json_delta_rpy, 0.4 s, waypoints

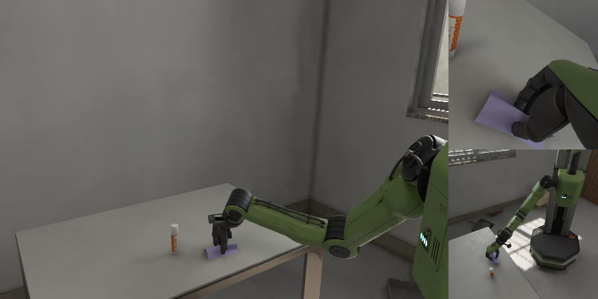R 546 -457 486, 0 1 -100, 50 -87 0, 17, tips 15 31 125, 24 63 126, 6 63 125, -10 40 66. Camera 351 538 1101, 18 -94 -27, -98 -19 1

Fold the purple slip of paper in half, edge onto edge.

{"arm": {"position": {"x": -0.4, "y": -0.2, "z": 7.0}, "rotation": {"roll": -0.1, "pitch": 0.7, "yaw": 0.0}, "grip": 0.02, "thumb": {"thumb_x": 1.0, "thumb_y": 9.1, "thumb_z": -3.1}, "index": {"index_x": -1.0, "index_y": -8.4, "index_z": -2.2}, "middle": {"middle_x": 0.0, "middle_y": -6.4, "middle_z": -2.0}, "ring": {"ring_x": 0.0, "ring_y": 0.0, "ring_z": -3.0}}}
